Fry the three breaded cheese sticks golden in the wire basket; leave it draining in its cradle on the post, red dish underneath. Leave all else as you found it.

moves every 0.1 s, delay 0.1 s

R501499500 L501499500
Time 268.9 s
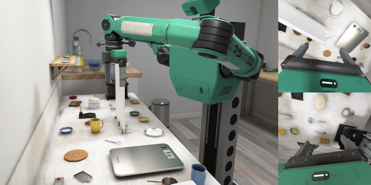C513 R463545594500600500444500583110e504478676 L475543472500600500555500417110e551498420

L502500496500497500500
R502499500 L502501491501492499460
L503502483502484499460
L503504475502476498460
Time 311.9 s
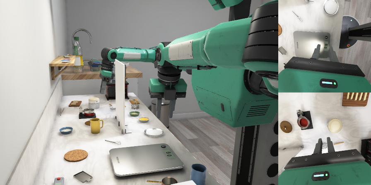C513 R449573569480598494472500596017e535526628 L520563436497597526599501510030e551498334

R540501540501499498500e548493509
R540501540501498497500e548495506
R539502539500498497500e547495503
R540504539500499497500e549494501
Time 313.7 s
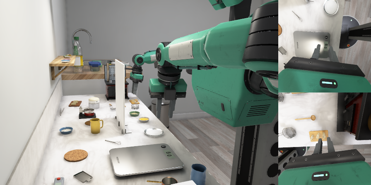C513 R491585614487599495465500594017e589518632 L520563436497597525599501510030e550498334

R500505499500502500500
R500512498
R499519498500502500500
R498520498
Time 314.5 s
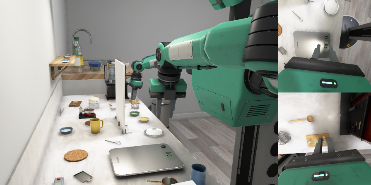C513 R490596613487599495468500595017e585518632 L520563436497597525599501510030e551498334

hold
hold
R501499500500500500491
hold
hold
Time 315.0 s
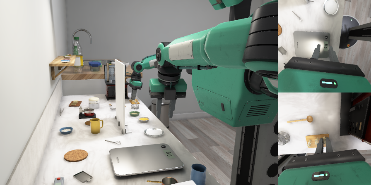C513 R489596613487599495468500595009e585518633 L520563436497597525599501510030e551498334

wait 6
R501500499
hold
hold
R502492500
R503484499500499500500e506502499
R503478496500495500500e506503499
R503476492500490500500
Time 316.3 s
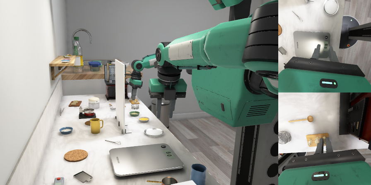C513 R490593614487599495468500595009e586518632 L520563436497597525599501510030e551499334

R502477487500483501500
R501478482500476501500
R501479477499471500500
R501481474499469500500e492504502
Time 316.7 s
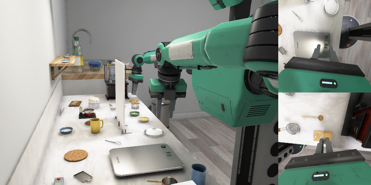C513 R491584609488599493446500584009e588518632 L520563436497597525599501510030e551499334

R502484473500468500500e489506502
R503487472500468500500e489505503
R504492470500468500500e487502503
R503495470500468500500e484500503
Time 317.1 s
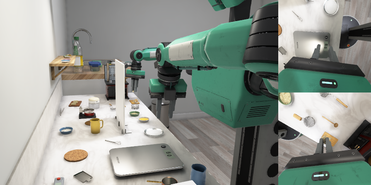C513 R492577597493599488414500551009e584520633 L520563436497597525599501510030e551499334

R505500469500467499500e481502503
R505503470500468500500e483505503
R506506472500471500500
R506508475500475500500
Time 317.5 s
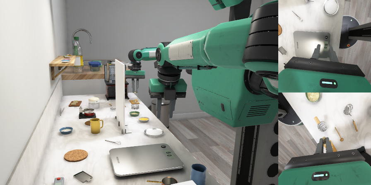C513 R494577585499599486400500506009e577521634 L520563436497597525599501510030e551498334

R505507481499481500500
R503505487499488500500
R502501494500494500500
R502499498
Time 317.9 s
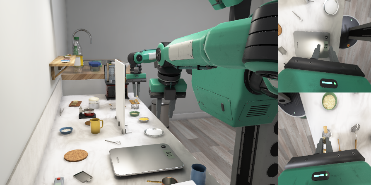C513 R496580577504599486403500477009e572521634 L520563436497597525599501510030e551498334

hold
hold
hold
R501504499
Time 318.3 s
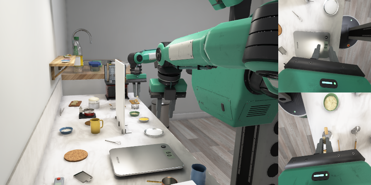C513 R496581576504599487403500475009e572521634 L520563436497597525599501510030e551498334

R501509499
R501514499500500501500
R501516499
R502516499
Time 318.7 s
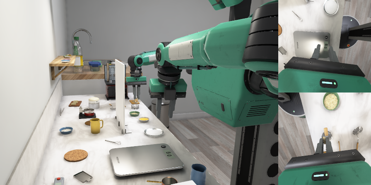C513 R496585576503599487403500475009e572520634 L520563436497597525599501510030e551498334

R501514499
R502512500
R501508500
R501503499
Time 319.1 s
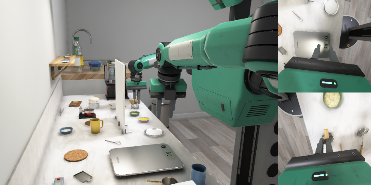C513 R496592576503599487403500475009e571520634 L520563436497597525599501510030e551498334

R501500499500500500505
hold
hold
hold
